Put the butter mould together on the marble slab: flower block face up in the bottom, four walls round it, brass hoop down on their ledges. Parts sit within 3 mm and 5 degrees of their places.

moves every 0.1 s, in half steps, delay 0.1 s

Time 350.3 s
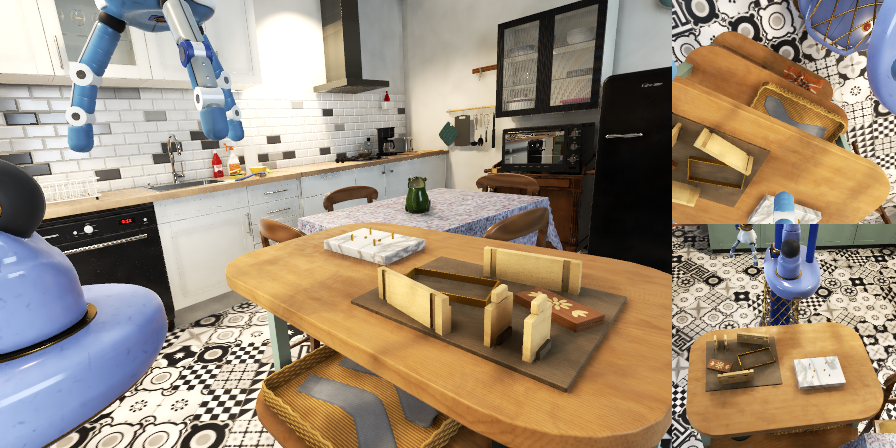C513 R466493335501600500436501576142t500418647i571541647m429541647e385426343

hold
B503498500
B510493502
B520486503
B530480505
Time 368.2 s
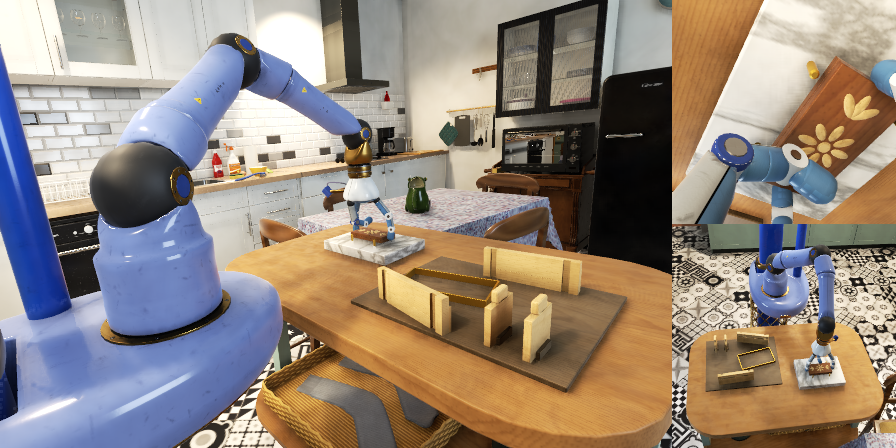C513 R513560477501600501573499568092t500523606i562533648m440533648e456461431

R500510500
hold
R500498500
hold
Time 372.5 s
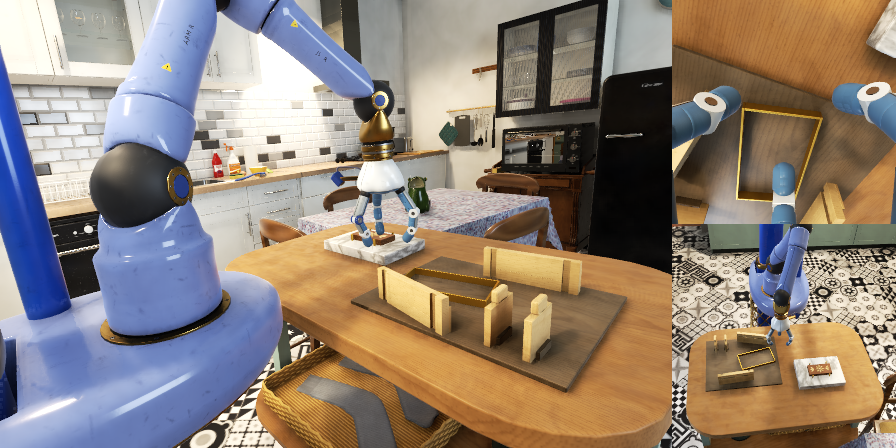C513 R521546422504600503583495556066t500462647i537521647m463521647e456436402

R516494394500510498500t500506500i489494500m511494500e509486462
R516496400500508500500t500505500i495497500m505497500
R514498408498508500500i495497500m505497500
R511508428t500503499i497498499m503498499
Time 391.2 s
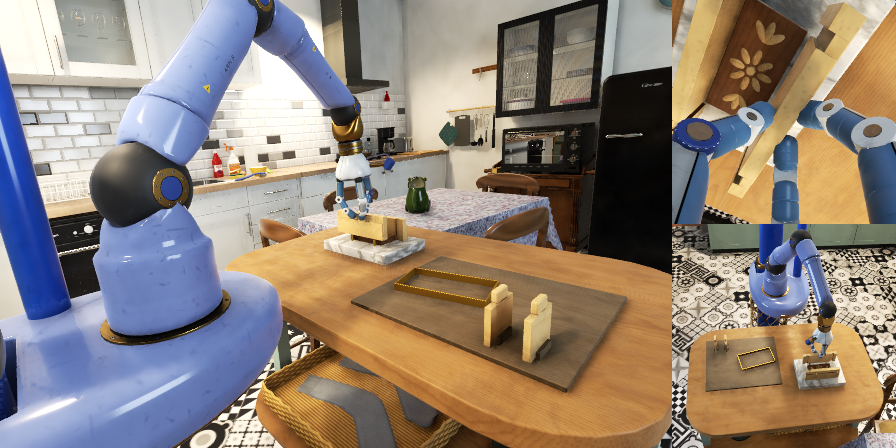C513 R511545475509599506425511434017t500484649i515509648m487509647e467445411

R502510498
R500512500
R500512500
R500510500
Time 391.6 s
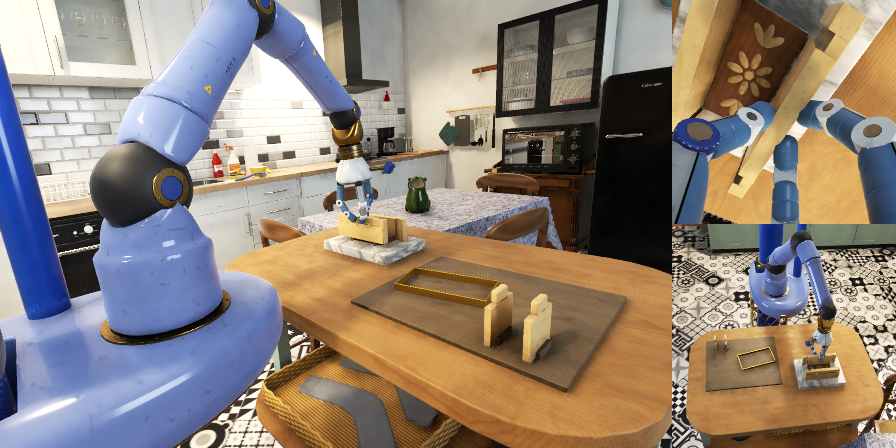C513 R512547475509599506425511435017t500484649i515509648m487509647e468446412

R500510500
R500510500
R500510500
R500508500
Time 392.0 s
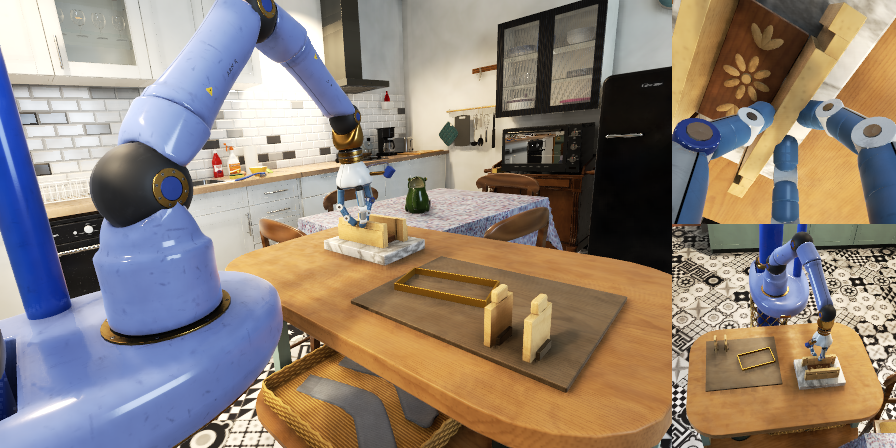C513 R512550475509599506425511435017t500484649i515509648m487509647e468447412

hold
R500506500
hold
R500500500
hold
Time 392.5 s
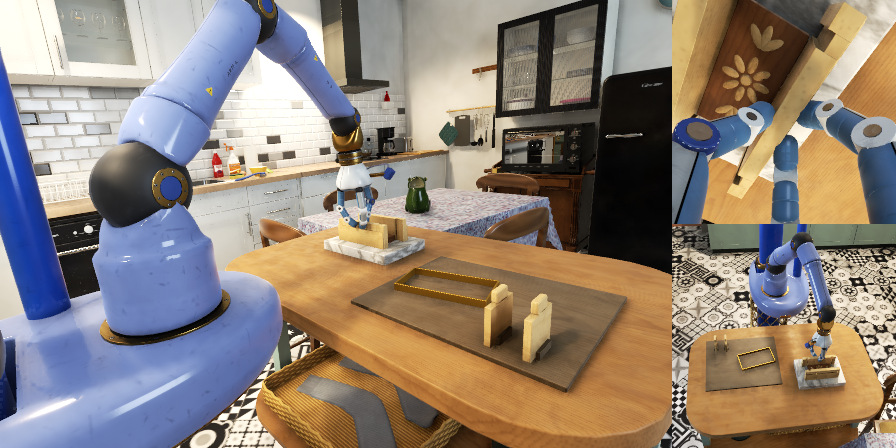C513 R512551475509599507425511435017t500484649i515509648m487509646e468447413

R500500500
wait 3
Rt500495499i504502500m496502500
hold
Rt500495498i504502499m496502499
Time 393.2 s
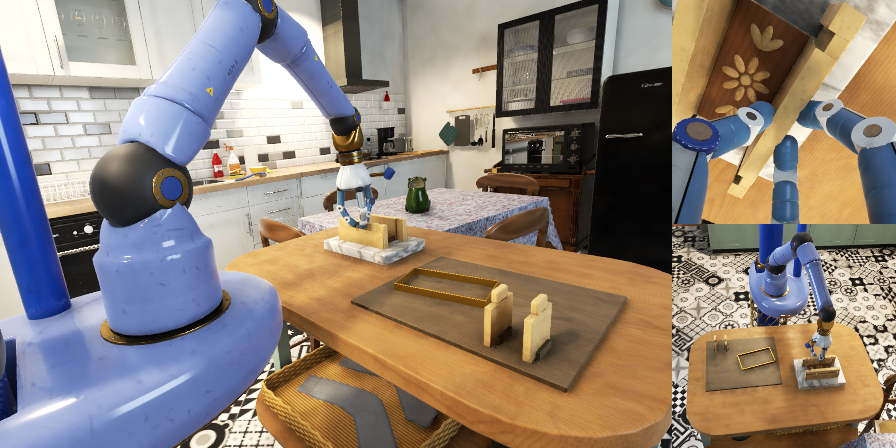C513 R512551475509599506425511435018t500483649i515509648m487509646e468447413

Rt500495498i504502499m496502499
Rt500493500i505503500m495503500
Rt500491501i503502501
Rt500495501i502501500m496502501
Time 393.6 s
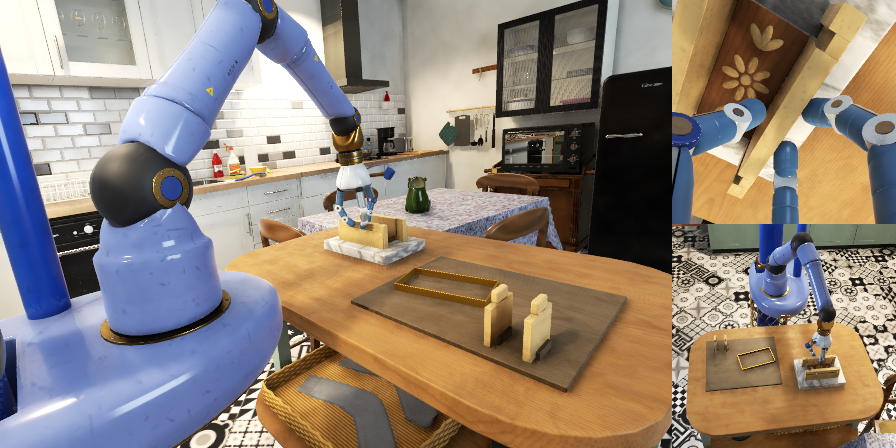C513 R512551475509599506425511435030t500476647i520512647m482512645e468447413

Rt500499500
Rt500502499m498500501
hold
Ri501501499
hold
R500498500
R500486500
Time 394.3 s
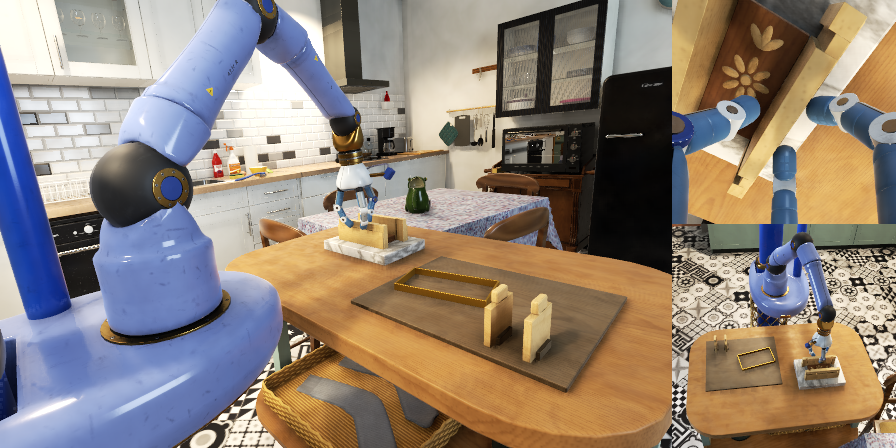C513 R512551475509599506425511435037t500473647i522513646m477514647e468447413

R500472496
R506464482500502500500
R515464462498504500500
R527474434498516500500
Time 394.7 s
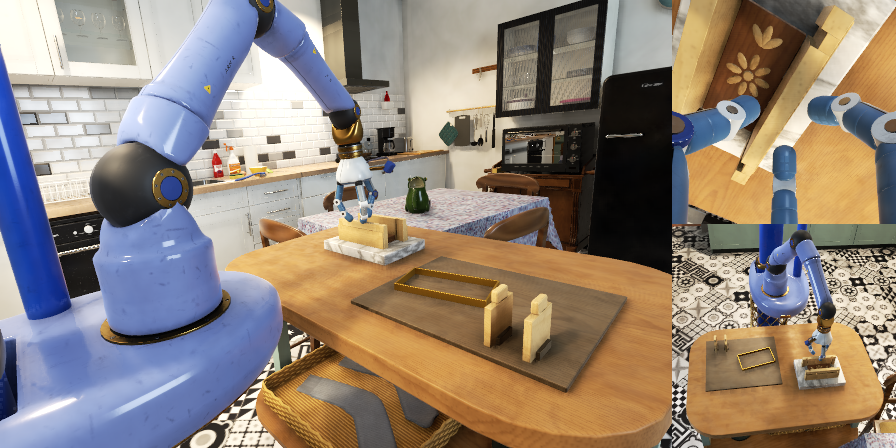C513 R512546474509599506425511435037t500473647i523513646m477514647e467444410

R536486413498528502500
R542494405498534502500
R540498407498536502500
R538500409498538504500
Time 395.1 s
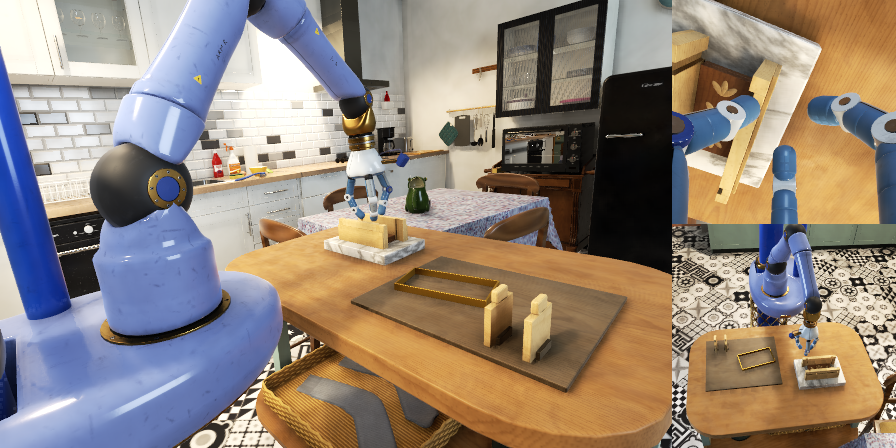C513 R519542457509599504415510449037t500473647i523513646m477514647e467439401

R538498411498538504500
R540500409498540502500e502490476
R540498411500538502500e502492478
R540498409500538504500
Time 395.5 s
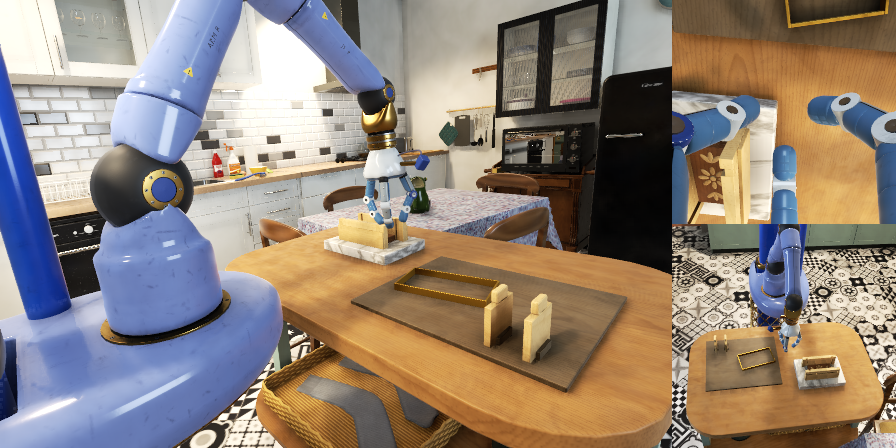C513 R528542437508600501403508475037t500473647i523513646m477514647e468436394

R540500409498538504500
R540500409498538502500
R538498409498538502500
R538498409500538502500
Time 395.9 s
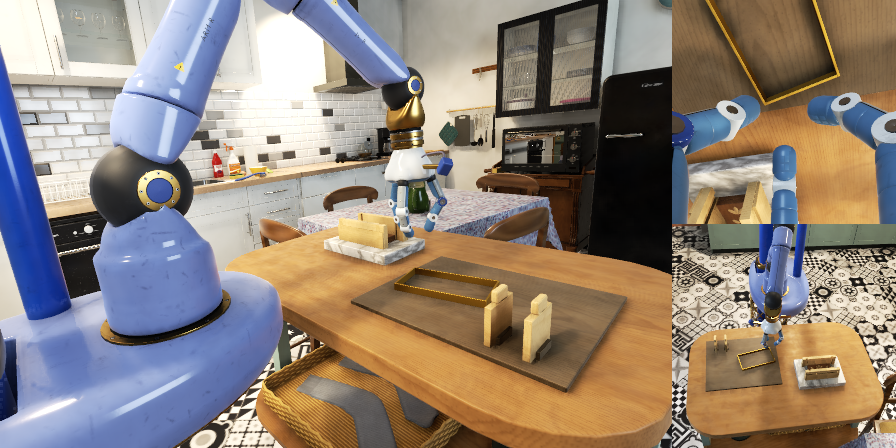C513 R536542418506600500400506504037t500473647i523513646m477514647e471435389

R540500411500540502500
R540500409500540502500
R540500409500538502500
R540498411500538502500
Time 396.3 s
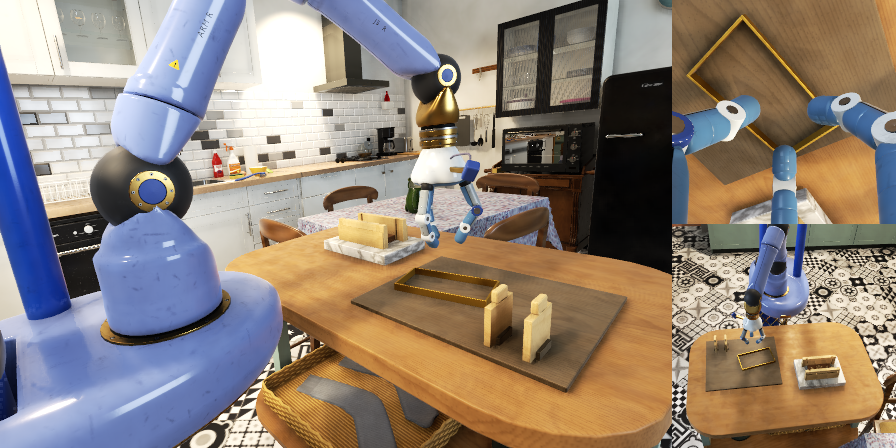C513 R544542398503600499405504532037t500473647i523513646m477514647e475435384

R540498409500538502500e530512489
R538500409502538502500e534514489
R540500409502538502500
R540500411500534502500
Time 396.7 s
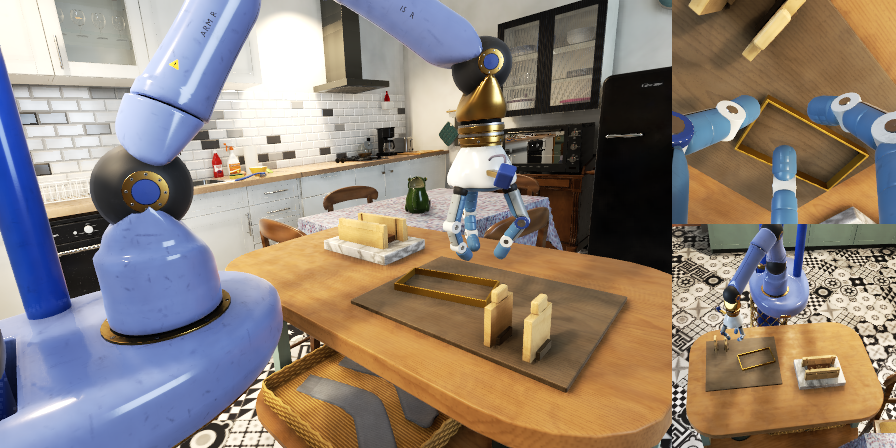C513 R553542378501600499418501558037t500473647i523513646m477514647e482438381

R536504415500528500500
R527512434500516500500
R519518454500506500500
R510514478
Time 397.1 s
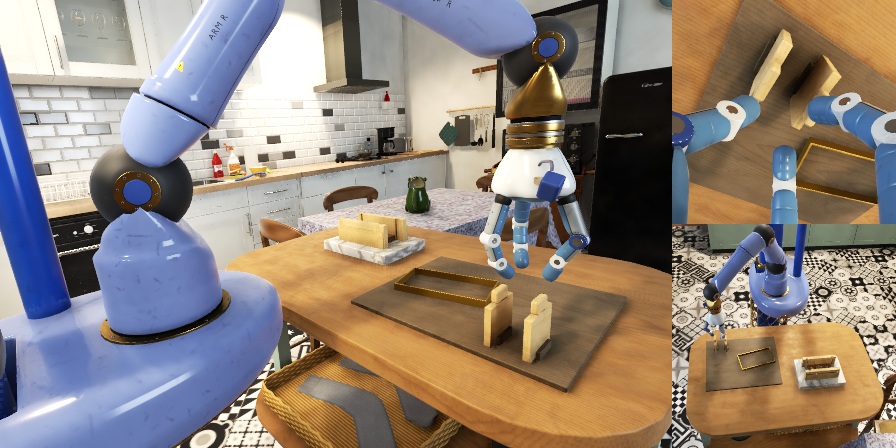C513 R560543361500600500431500573037t500473647i523513646m477514647e490442376

hold
hold
R500498500
R500502498
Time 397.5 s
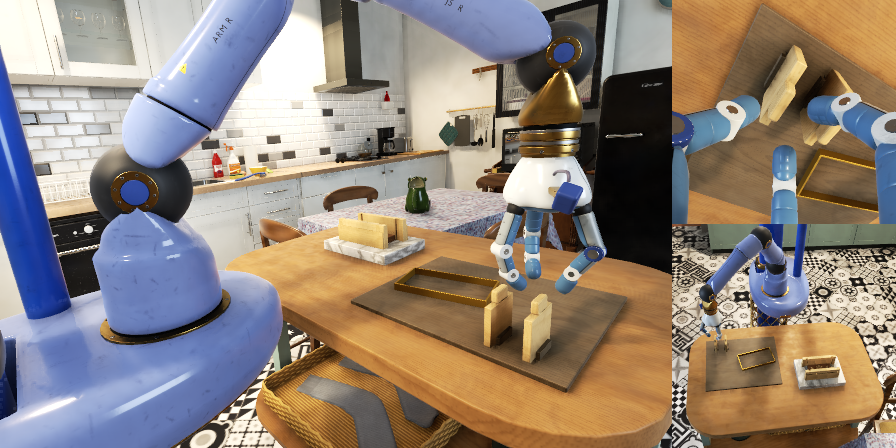C513 R561545358500600500432500573037t500473647i523513646m477514647e492443375

R498518498500502498500
R498532498500502496500
R500534498
R498526498
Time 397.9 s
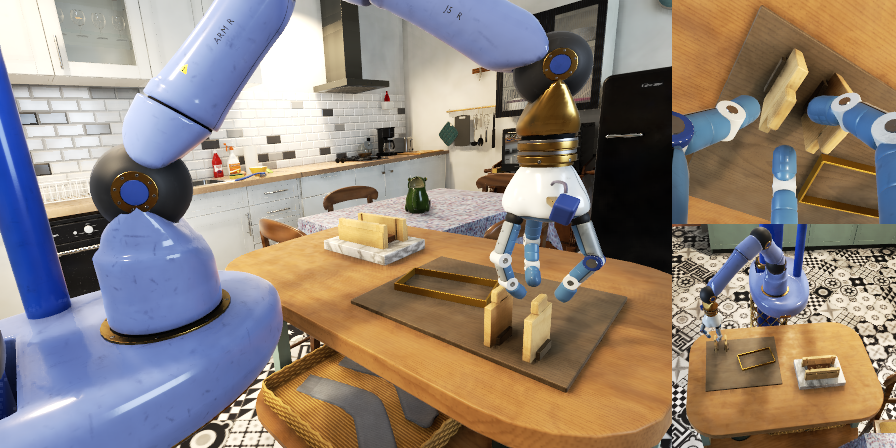C513 R561548358501600500432501574037t500473647i523513646m477514647e493444375

R498514500
hold
hold
R500500500
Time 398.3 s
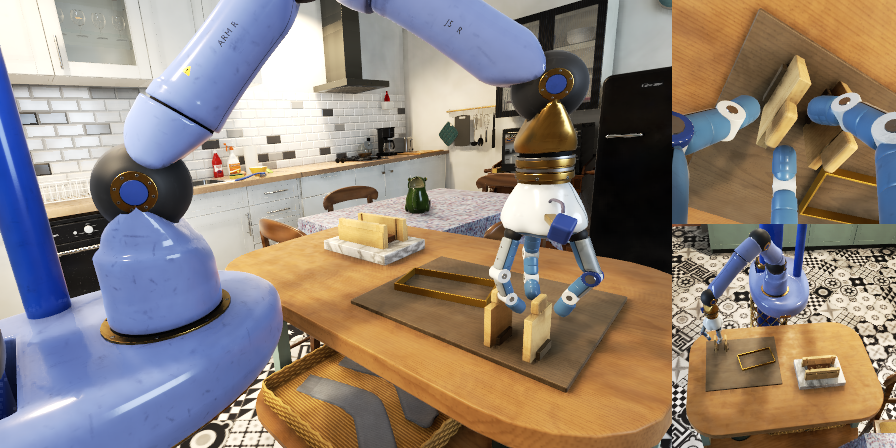C513 R561552357502600500433501574037t500473647i523513646m477514647e494445375

Rt500507501i496498501m505497501
Rm504497501
Rt500508500i496498501m504497500
Rt500510498i495497500m506496499
Rt500511497i495497500m506497499
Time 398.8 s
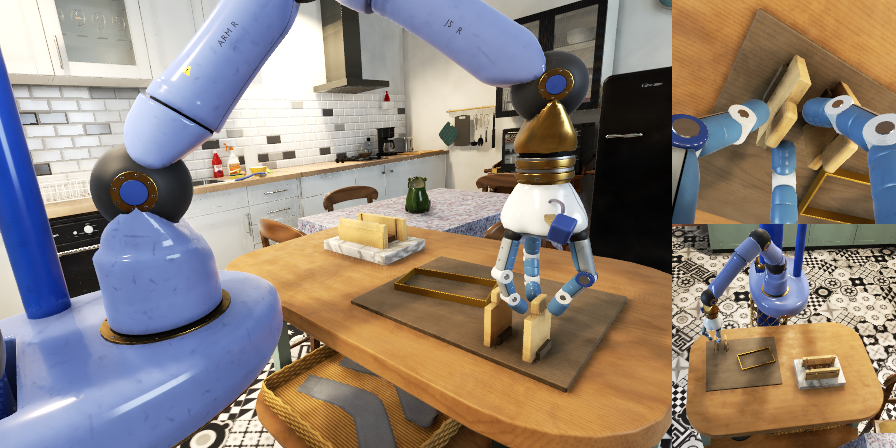C513 R561552357502600500433501574026t500481648i519511647m481511648e494445375

Rt500511497i495497499
Rt500510497i495497499m503498499
Rt500510497i494495498m504496498
Rt500510497i495493498m505493497
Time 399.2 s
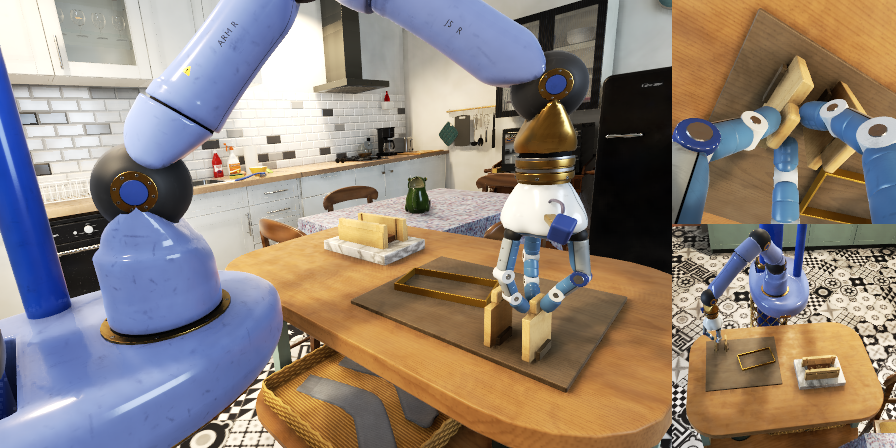C513 R561552357502600500433501574016t500489646i516511648m485510648e494445375

Rt500511496i495491497m506491496
Ri495489496m506489495
Ri495488495m505488495
Rm505488495
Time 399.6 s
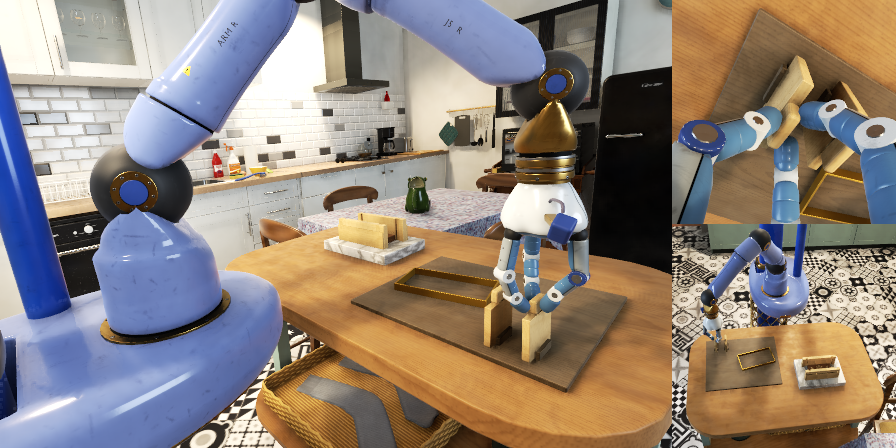C513 R561552357502600500433501574015t500490647i516510648m486510647e494445375

R500496500
R500474500
R500444502
R500416504e466476503
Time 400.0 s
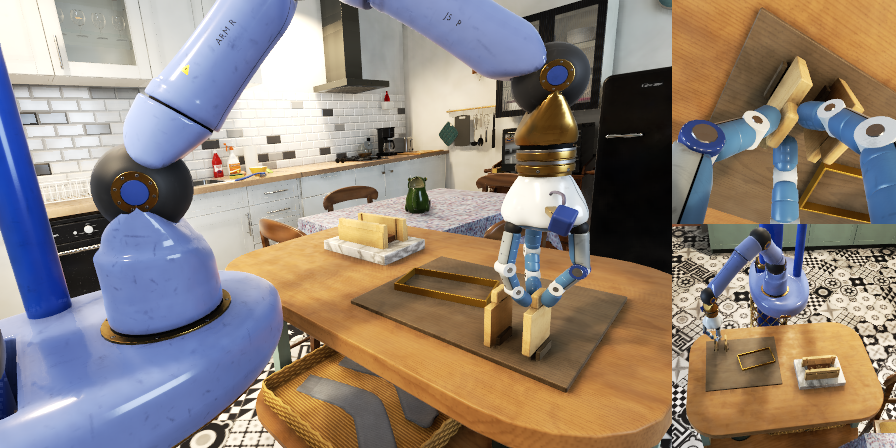C513 R561548357502600500433501574014t500489648i515509647m486509647e493444375

R498404510
R489414538498500500500
R481436566
R474464590498500500500
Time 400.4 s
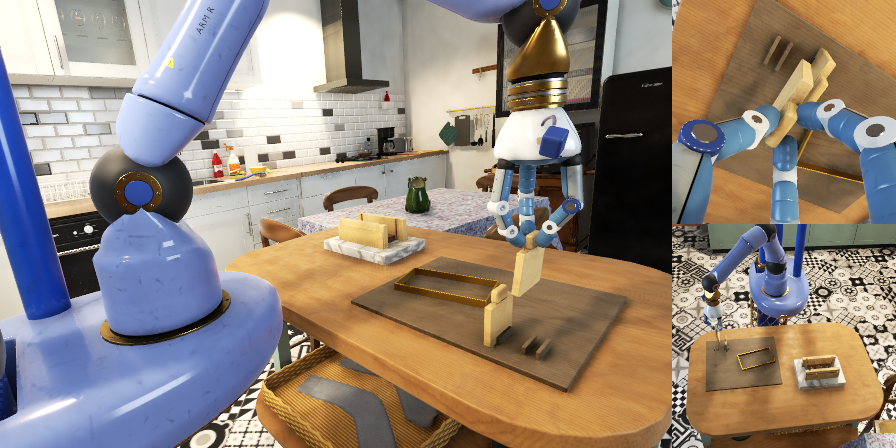C513 R559530363503600499433502574014t500489648i515509647m486509647e484438376

R472488600
R472498604498500500500
R470500605
R470500603500500498500
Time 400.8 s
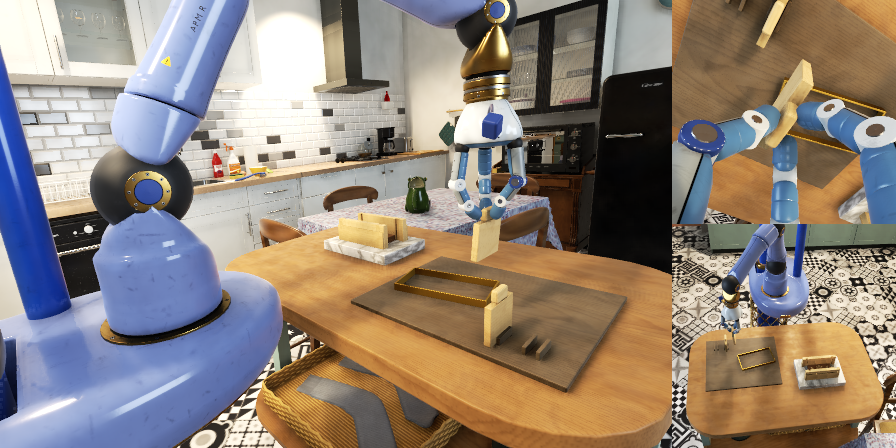C513 R554527384503600498433504574014t500488648i515509647m486509647e477435381

R470500603500500498500
R470500603e481504538
R470502605498502500500
R470502605
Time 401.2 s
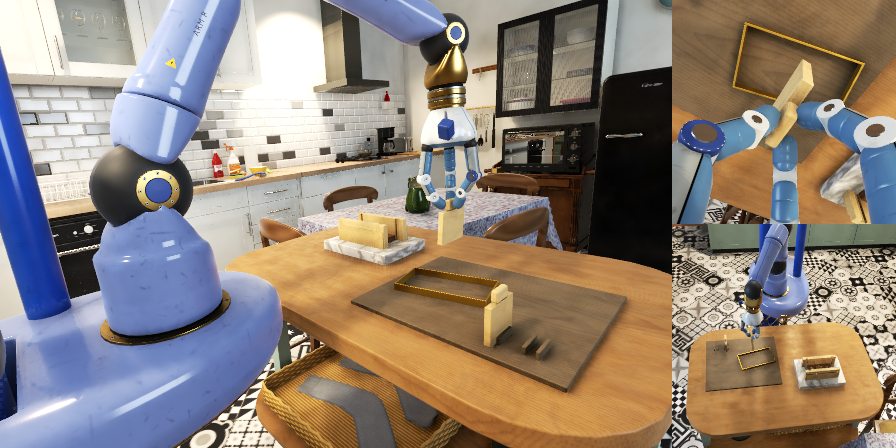C513 R547527407504600497433505574014t500488648i515509647m486509647e472435388

R470500603500500498500
R470500603
R470500603500500498500
R472500604
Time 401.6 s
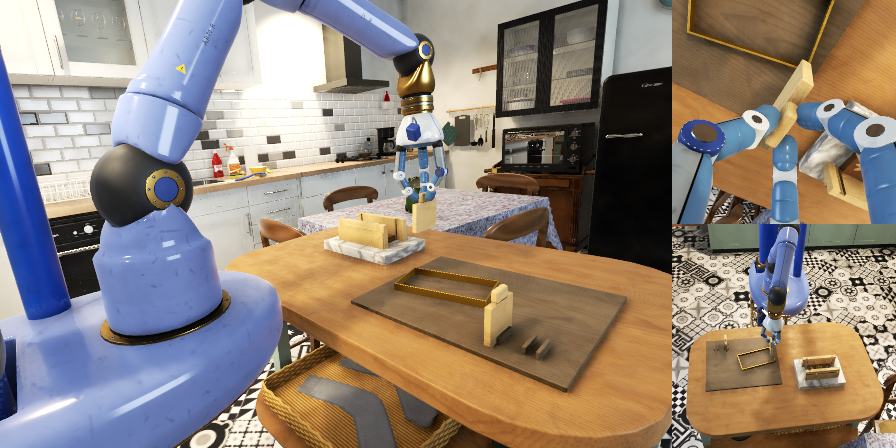C513 R541527429505600496433507574014t500488648i515509647m486509647e469437396

R470500603500500500500
R470500605500500500500
R470500605498500498500
R472502598
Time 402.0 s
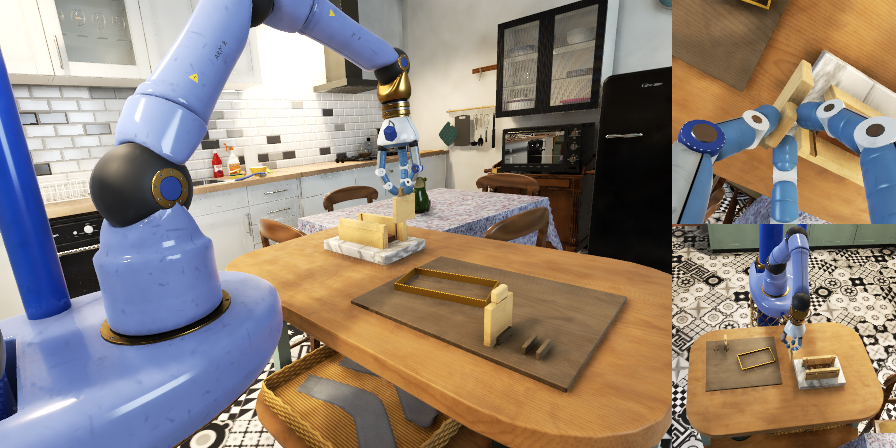C513 R534527452506600495434508575014t500488648i515509647m486509647e469442406

R474506590e495536550
R481514568
R487518546
R496512522
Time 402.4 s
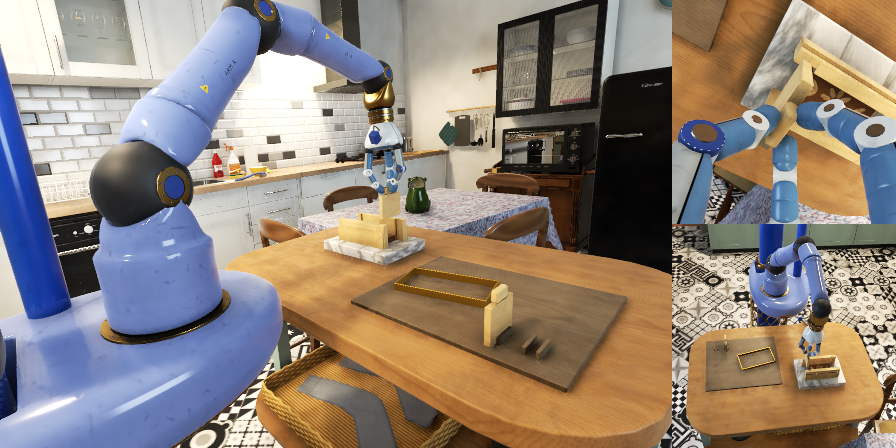C513 R529529469506600494434509574014t500488648i515509647m486509647e469450416

R498504506
hold
hold
hold
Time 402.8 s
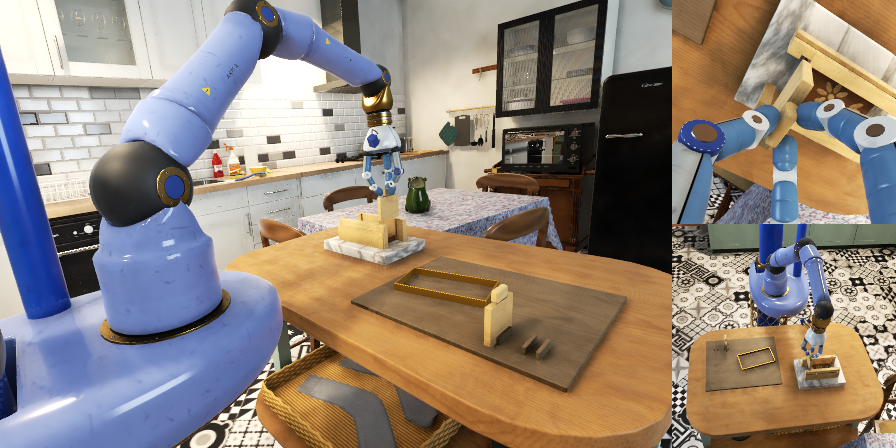C513 R529530471506600495434508574014t500488648i515509647m486509647e469451418

R500502500498498498500
R498504502496496496500
R498506502
R500510500498500498500
R500512498498500500500
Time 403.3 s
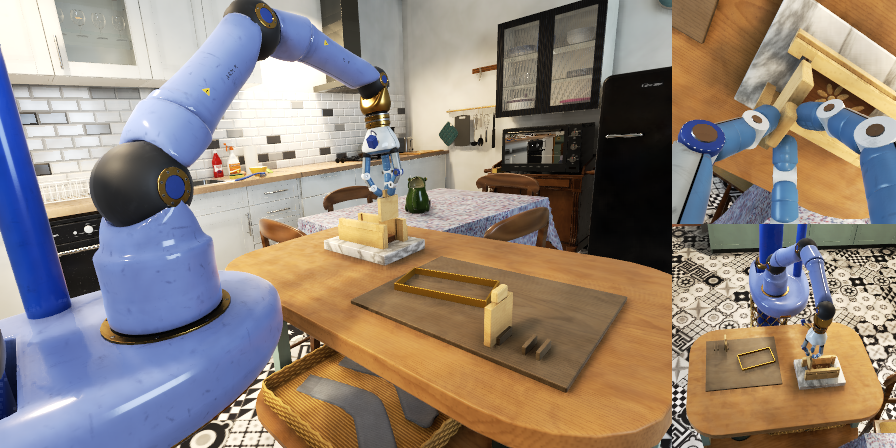C513 R529531471508599493433511573014t500488648i515509647m486509647e468452418

R500512500
R500510500
R500510498
R500512498
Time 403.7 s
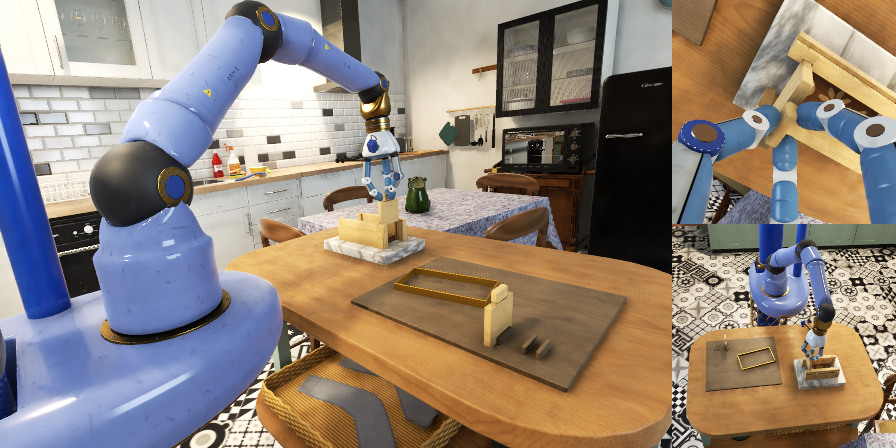C513 R529534471508599492433511573014t500488648i515509647m486509647e468453419

R500512500
R500510500
R500510500
R500510500
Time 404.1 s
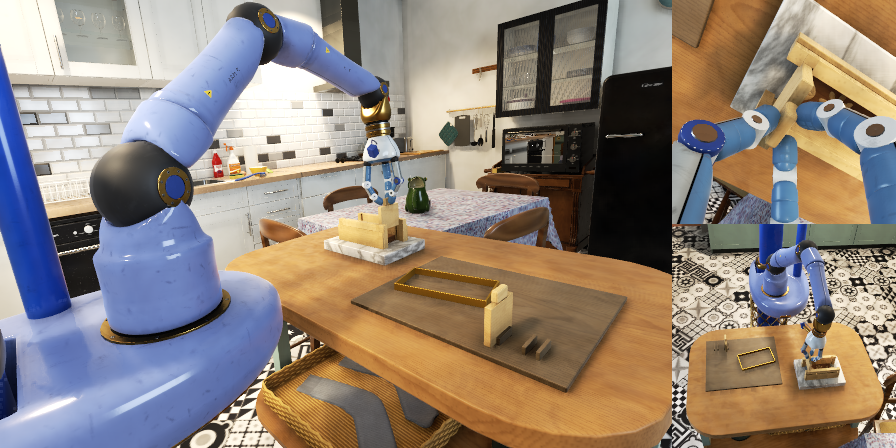C513 R529536471508599492433511573014t500488648i515509647m486509647e469453420

R500510500
R500510500
R500512498
R500512498
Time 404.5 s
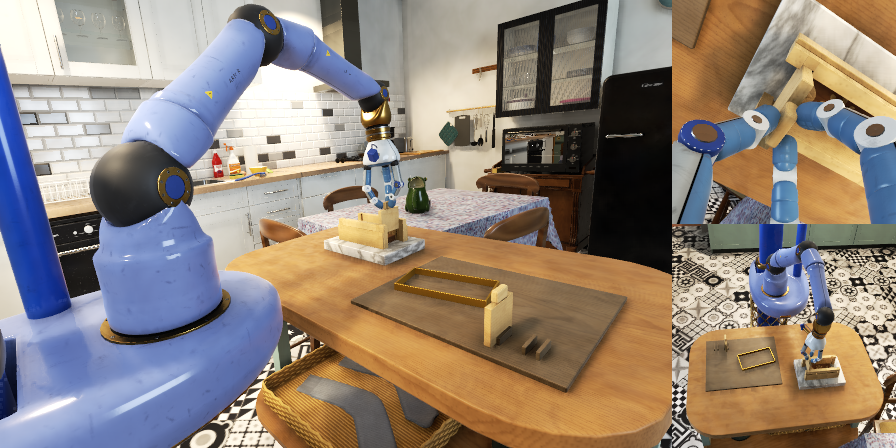C513 R529539471508599492433511573014t500488648i515509647m486509647e469454420

R500510500
R500510500
R500512500
R500512500
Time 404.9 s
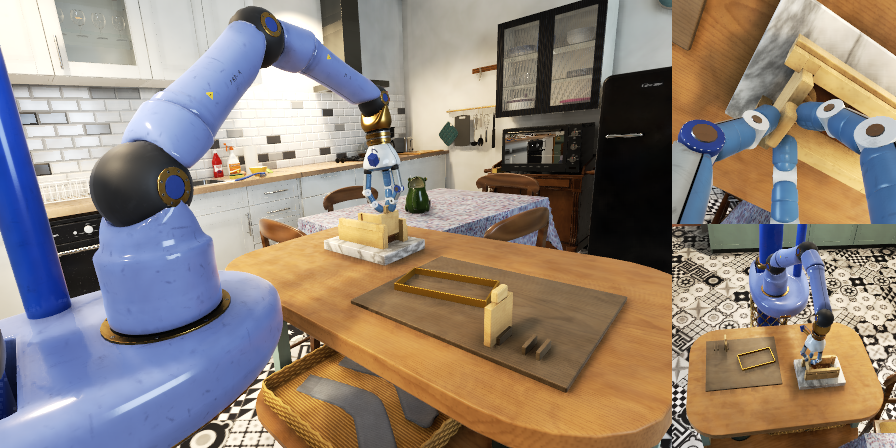C513 R529541471508599492433511573014t500488648i515509647m486509647e469454421

R500510500
R500510500
R500510498
R500510498
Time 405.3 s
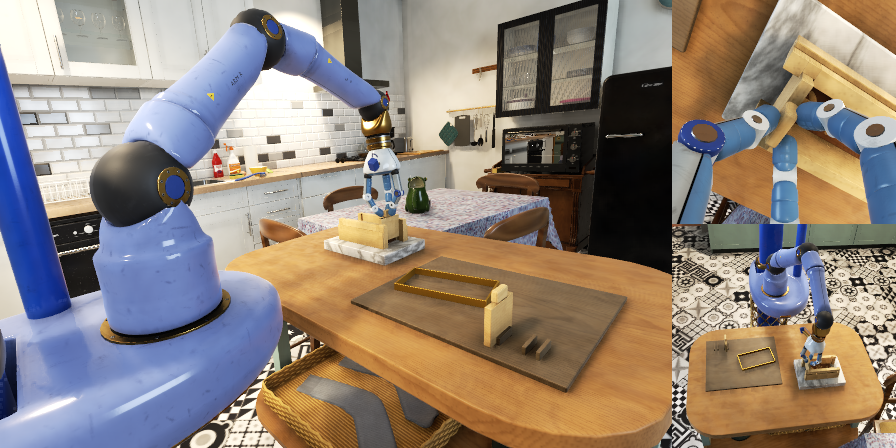C513 R529544471508599492433511573014t500488648i515509647m486509647e469455421

R500510500
R500512500
R500510500
R500506500
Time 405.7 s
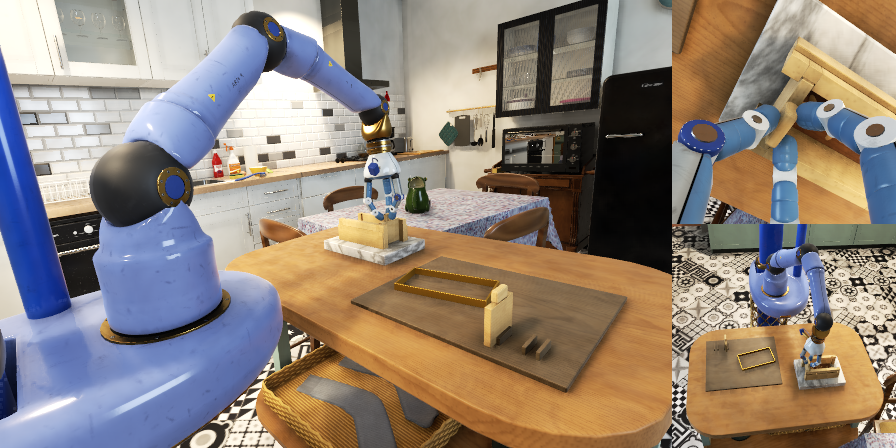C513 R529546471508599492433511573014t500488648i515509647m486509647e470456422

hold
hold
Rt500495499i504502499m496502499
hold
Rt500495499
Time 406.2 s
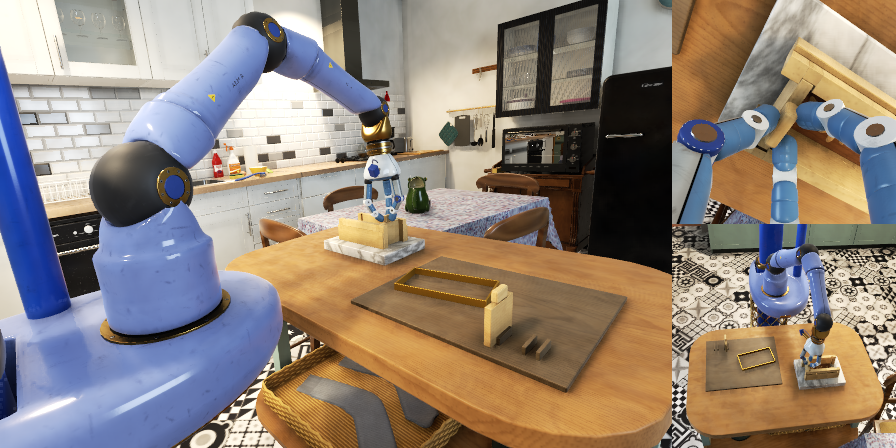C513 R529547471508599492433511573015t500487648i515509646m486509646e470456422

Rt500495499i505503500m496503500
R500500498t500495499i505503501m494503501
Rt500494499
Rt500492500
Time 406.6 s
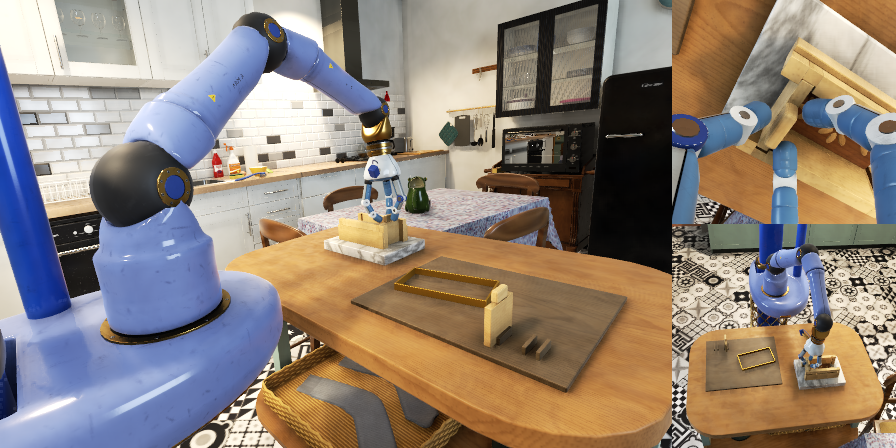C513 R529547471508599492433511573028t500481646i520512646m481512646e470456422

hold
hold
Rt500499500m499500500
hold
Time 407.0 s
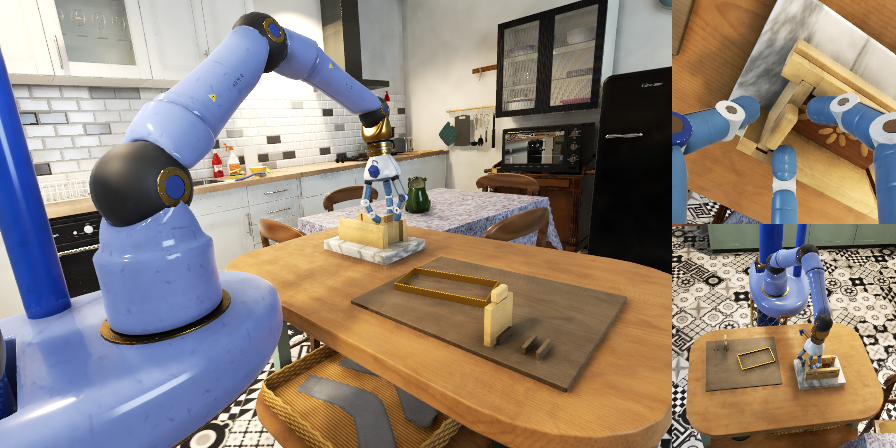C513 R529547471508599492433511573037t500473646i523513647m478513646e470456422

hold
R500486500
R500470500
R500456494
R504448482
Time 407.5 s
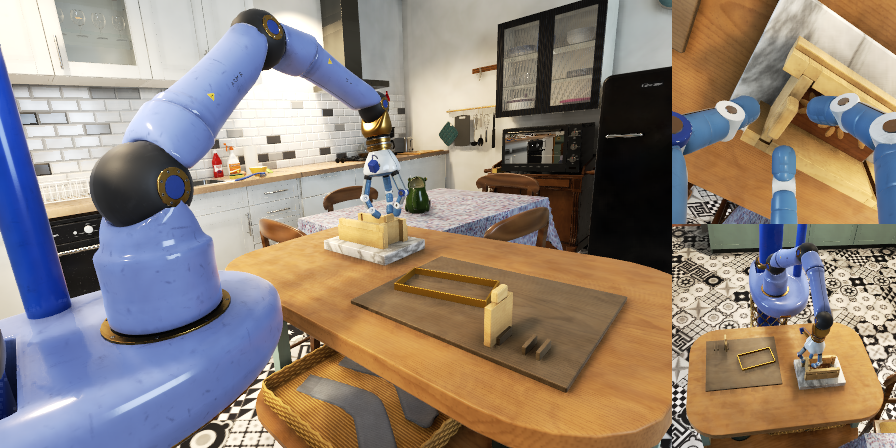C513 R529543471508599492432511573037t500473646i523513647m477513646e470455421

R511456450
R519470418502500502500e493456454
R522486400502500504500
R524500394502500504500
